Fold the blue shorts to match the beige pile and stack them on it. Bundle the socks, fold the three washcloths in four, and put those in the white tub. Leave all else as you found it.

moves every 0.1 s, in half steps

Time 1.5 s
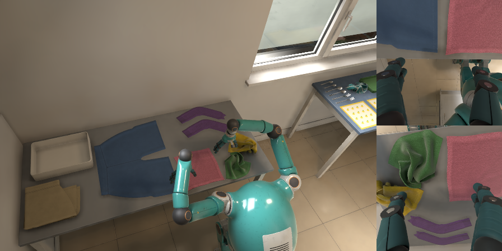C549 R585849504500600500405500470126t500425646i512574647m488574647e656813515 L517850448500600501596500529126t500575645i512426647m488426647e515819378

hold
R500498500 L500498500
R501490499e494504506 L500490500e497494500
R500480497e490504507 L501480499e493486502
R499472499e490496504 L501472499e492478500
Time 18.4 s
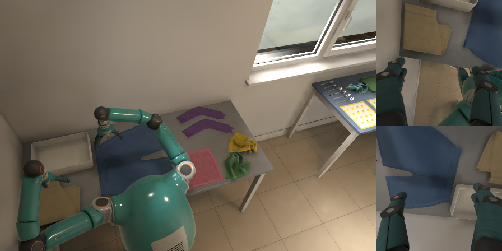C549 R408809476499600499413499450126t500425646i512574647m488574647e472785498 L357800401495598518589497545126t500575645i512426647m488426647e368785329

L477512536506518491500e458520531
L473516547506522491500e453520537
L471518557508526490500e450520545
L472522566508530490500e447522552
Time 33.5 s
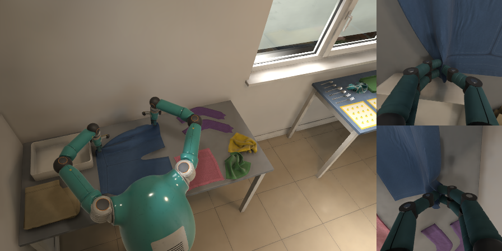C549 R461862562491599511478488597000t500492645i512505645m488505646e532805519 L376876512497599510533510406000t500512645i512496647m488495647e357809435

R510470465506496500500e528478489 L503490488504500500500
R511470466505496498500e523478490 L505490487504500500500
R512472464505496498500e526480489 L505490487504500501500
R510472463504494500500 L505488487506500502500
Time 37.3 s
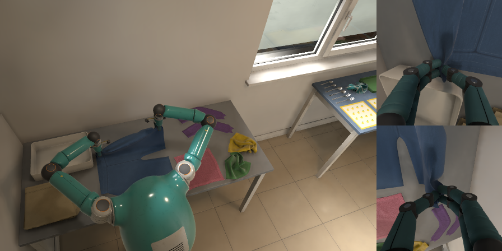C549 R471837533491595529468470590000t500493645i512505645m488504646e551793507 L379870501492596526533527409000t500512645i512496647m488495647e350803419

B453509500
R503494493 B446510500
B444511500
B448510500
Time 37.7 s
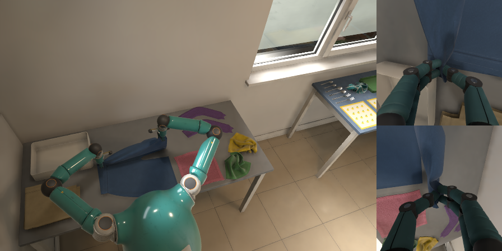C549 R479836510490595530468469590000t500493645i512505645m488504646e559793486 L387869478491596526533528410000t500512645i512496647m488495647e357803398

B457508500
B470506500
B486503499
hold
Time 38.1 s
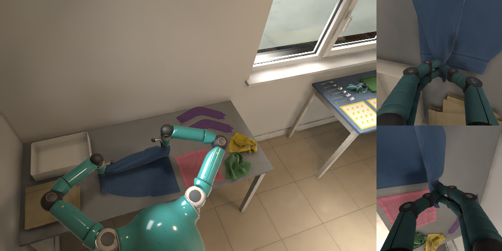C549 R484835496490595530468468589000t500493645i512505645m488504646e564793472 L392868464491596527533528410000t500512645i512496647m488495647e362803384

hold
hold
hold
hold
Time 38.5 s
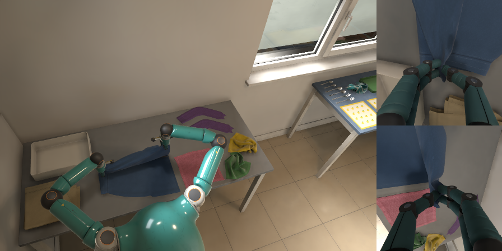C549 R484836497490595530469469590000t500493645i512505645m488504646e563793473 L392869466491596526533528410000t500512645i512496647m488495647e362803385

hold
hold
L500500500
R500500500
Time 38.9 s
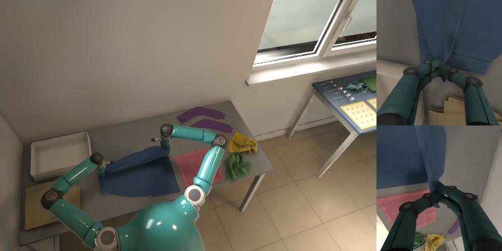C549 R484836497490595530468469590000t500493645i512505645m488504646e563793473 L392869466491596526533528410000t500512645i512496647m488495647e362803385

R500502500 L500502500
Re501490498 L500504500e502494501
R500502500e503482497 Le504486500
Re504474495 Le506480500
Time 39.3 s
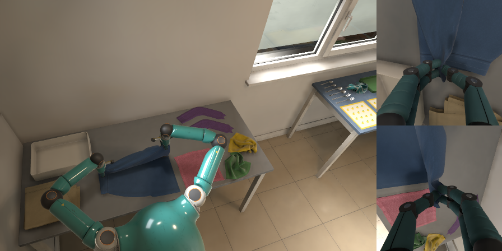C549 R484836497490595530469469590000t500493645i512505645m488504646e564791472 L392869466491596527532528410000t500512645i512496647m488495647e362802385

R501506498e502472494 L501506498e508480501
Re503468493 Le511478500
R502502501e501462492 L498504499e513474499
Re499460491 Le518474498
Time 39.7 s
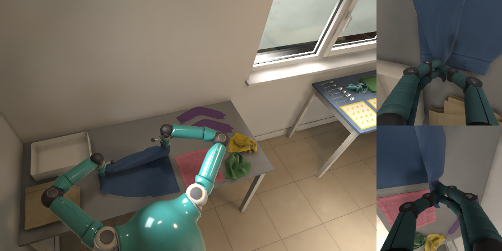C549 R484836497490595530468469590000t500493645i512505645m488504646e564784471 L392869466491596527533528410000t500512645i512496647m488495647e365797385

Re498460488 L501506498498500499500e520474499
Re496462488 L500502500e522476498
Re496466488 Le525478497
R500498500e496466483 L498498499e526478493
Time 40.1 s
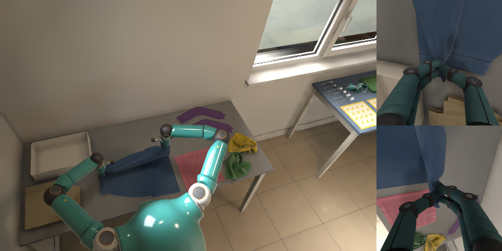C549 R484836497490595530469469590000t500493645i512505645m488504646e564775468 L392869466492596526533527410000t500512645i512496647m488495647e370791384

R503500499e495472485 L501500498e526484493
R503500499e497478486 Le524488494
R502498501e496484488 L498500499e517492494
R500496500e499490491 L498496499502500501500e511494494
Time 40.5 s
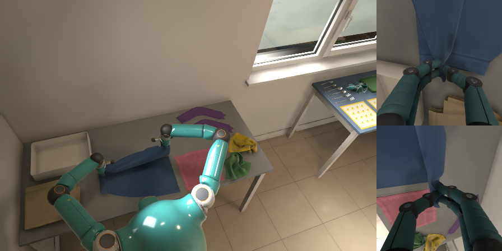C549 R484836497491595529469469590000t500493645i512505645m488504646e562770465 L392869466492596526533527409000t500512645i512496647m488495647e375788383

L500498500
hold
R502498501
hold
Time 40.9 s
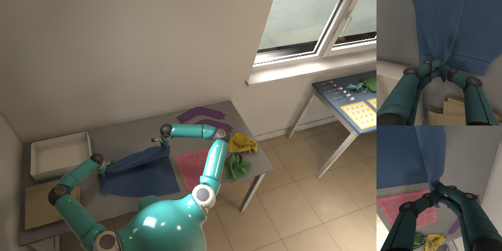C549 R484837497491595529468470590000t500493645i512505645m488504646e562770465 L392870466492596526533527410000t500512645i512496647m488495647e375788383

hold
hold
E500501
E500514
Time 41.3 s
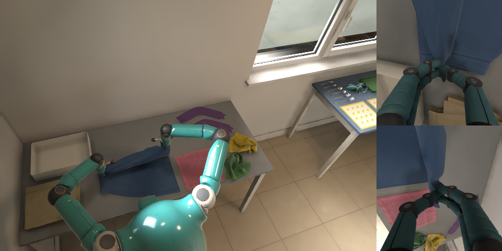C549 R484836497490595529469469590000t500493645i512505645m488504646e562770465 L392869466492596526533528410000t500512645i512496647m488495647e375788383

E500533
E500547
E500543
hold
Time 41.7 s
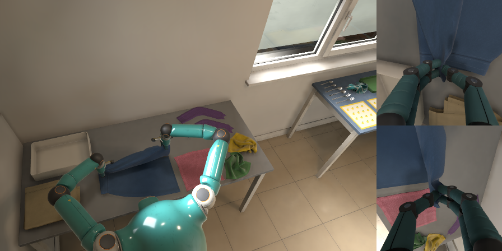C549 R484836497490595529469469590000t500493645i512505645m488504646e562770464 L392869466492596527533528410000t500512645i512496647m488495647e375788383

hold
hold
hold
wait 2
R501500498
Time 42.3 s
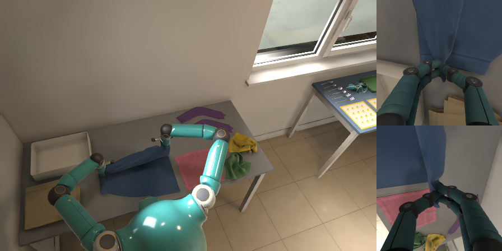C549 R484836497490595529469469590000t500493645i512505645m488504646e562770464 L392869466492596527533528410000t500512645i512496647m488495647e375788383

R503504493 L499500497
R508508486502500501500 L500500496502500501500
R511514477504500501500 L503502493504500501500
R512518470504500500500 L504502491504500501500
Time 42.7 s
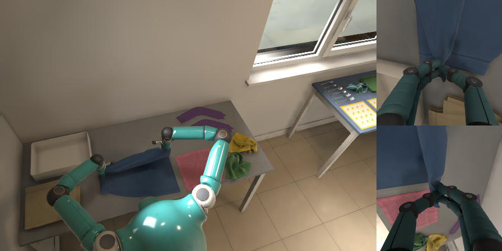C549 R486839494490594531469467589000t500493645i512505645m488504646e564770464 L392869464491596528533530410000t500512645i512496647m488495647e375788382

R513522466506500500500 L504504491504502501500
R515524463506498502500 L502504490506500502500
R517526464506498502500 L503506488506500502500
R517528464506500502500 L504506489506500502500
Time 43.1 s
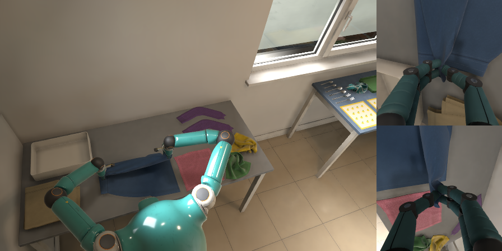C549 R488843487489593535469463588000t500493645i512505645m488504646e568772463 L393870463490594531532533411000t500512644i512496647m488495647e373787380

R515530463504500501500 L504508489506500502500
R514530465504500501500 L503506488506500502500
R516530465506500500500 L503506488506500502500
R514530465506500500500e502506501 L504508489506500500500
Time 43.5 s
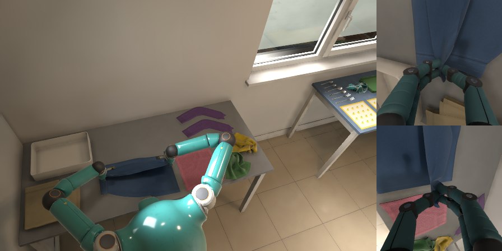C549 R491850479488591539469459586000t500493645i512505645m488504646e570775463 L394872460488593535531537413000t500512644i512496647m488495647e371788378

R513532466506500502500 L503508488506500502500
R512532468506498502500 L503508488506500502500
R515534467 L503508488504500501500
R512534468504500500500 L504508489504500501500
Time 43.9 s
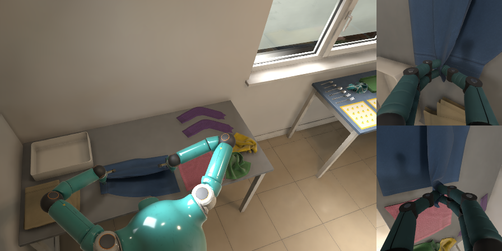C549 R495858472486590542469456584000t500493645i512505645m488504646e571778463 L394874458487591539531541414000t500512644i512496647m488495647e370788376

R512534470 L503510488506500502500
R512536470502500501500 L503512486
R512536470502500501500 L503510486504500501500
R509536471504500501500e486520509 L504510489506500502500
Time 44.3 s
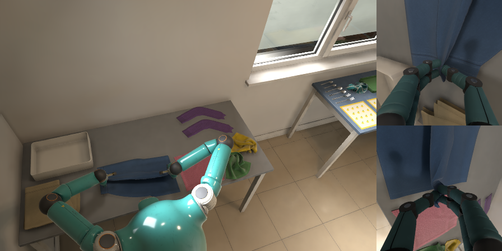C549 R497866465486589544470454583000t500493645i512505645m488504646e569783465 L395876455486590542530544416000t500511644i512496647m488495647e369790374

R501532475502498501500e456478513 L504510491
R502522484e432430510 L500506494
R504514489502500501500e415412503 L500504496502500501500
R506514490e404418499 L502506494
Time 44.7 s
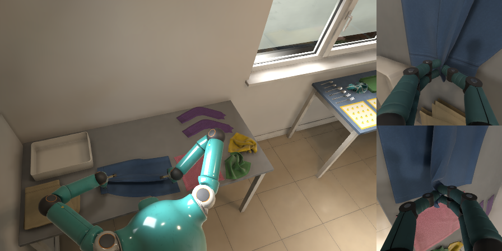C549 R497870462484588545470452582000t500493645i512505645m488504646e556773467 L395878454485589544530546417000t500511644i512496647m488495647e368791373

R509518488e383424491 L503506493502502501500
R514528486503502499500e360442486 L502510490504500500500
R515534482t500527483e378480488 L502510490506500500500
R513536479503502499500e425520499 L503512488504500501500
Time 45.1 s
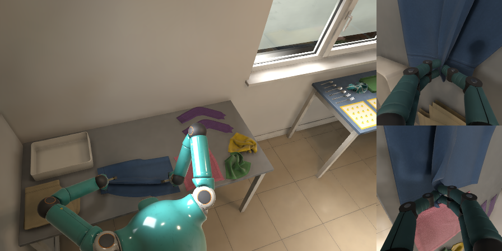C549 R499876459485587547470451582000t500493645i512505645m488504646e531762465 L396880452486588546530548418000t500511644i512496647m488495647e367793371

R509532482e463538507 L502510490
R508524486502500501500e482534508 L503506493502500501500
R506520490e489528506 L500510494502500501500
R502508494
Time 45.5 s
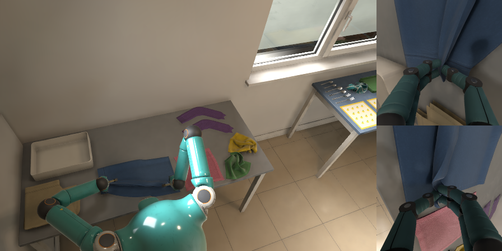C549 R500882456484586548470450581000t500493645i512505645m488504646e525769466 L397882450485587548529550418000t500511644i512496647m488495647e366795370

hold
R503500499 L500500500
hold
hold
hold
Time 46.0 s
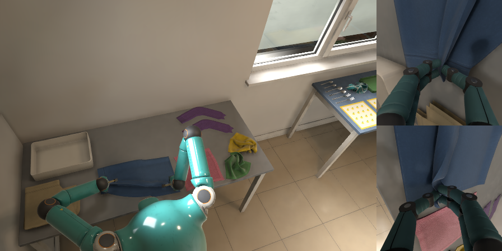C549 R500882455484586548470450581000t500493645i512505645m488504646e524769466 L397882450485587548529550418000t500511644i512496647m488495647e366795370

R502498501498500499500t500526484i500481490m500479488 L498496499t500474485i500522487m500523487
R502494501496500499500t500512492i500494496m500493495 L499494497498500499500t500487493i500508494m500509494
R503490499493502497500t500487500i500517501m500517500 L500492496496500499500t500511500i500483500m500484499
R501490496491502496500t500471501i500527501m500530500 L500492494496500500500t500526501i500467500m500476500
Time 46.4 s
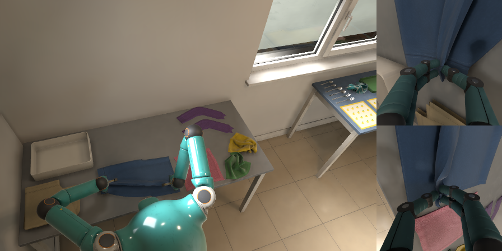C549 R501881455486588545470453583007t500487644i512512645m488512646e526767466 L397881449485588546530548418010t500515644i512489646m488488646e366794370

R501488496489500496500t500467502i500530502m500529501e517474494 L503490493494500500500t500530502i500467501m500468500
R502486494489500496500t500479500i500522500m500522500e522474494 L506488491493500497500t500519501i500478500m500477500
R503488493489500496500t500492500i500511500m500510500e520476493 L504488491491500496500t500507500i500491499m500488499
R501488492488500497500e521476491 L504488489491500496500i500498500
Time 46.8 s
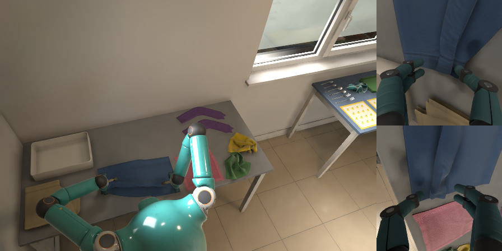C549 R501878454489592537469461587060t500461645i512538647m488537646e530761464 L398878447487590541530543415060t500539645i512462647m488462646e366791370

R502490490486500497500e518478492 L504492489491500496500
R501490492486500497500e518478492 L504490491491500496500
R503490493489500496500e517480494 L501488492492500499500
R502486494493500497500e516480493 L500486494494500500500
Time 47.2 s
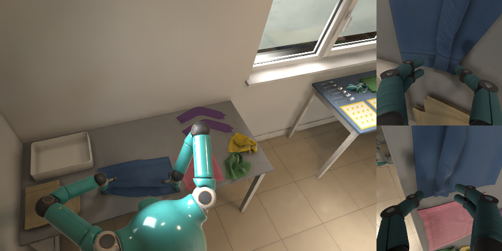C549 R502876452491595529468470590060t500461646i512538647m488538647e534756463 L398876445488593535531537413060t500539645i512462647m488462646e367788370

R502486494493500497500e516482493 L503488493494500498500
R502486494493500497500e516482493 L503486493494500498500
R502486494494500500500e516484491 L503484493496500499500
R502486494494500500500e516484491 L503486493496500499500
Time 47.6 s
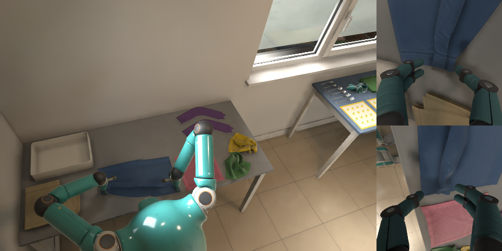C549 R502873450492597525467474591060t500461646i512538647m488538647e537753461 L399874444490594532531534411060t500539645i512462647m488462646e366785370

R503484497493500497500e519484490 L501484496496500499500
R503486497493500497500e518486492 L501486496494500498500
R503486497494500498500e517488494 L501486496494498498500
R503486497494500498500e517488494 L500486496
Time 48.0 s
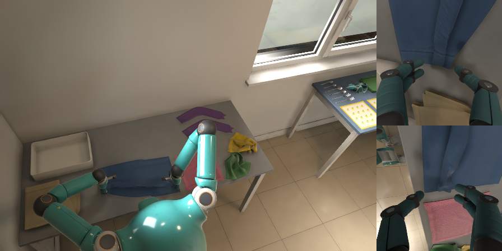C549 R503870449494598519467480592060t500461646i512538647m488538647e541750459 L399870442491595528533530410060t500539645i512462647m488462646e367783369

R503484497494500498500e518488492 L501484496496500500500
R503484497494500498500e519486490 L501482498496500500500
R503486499494500500500e519490490 L501486498496500499500
R502488501e516492493 L501488498496500499500
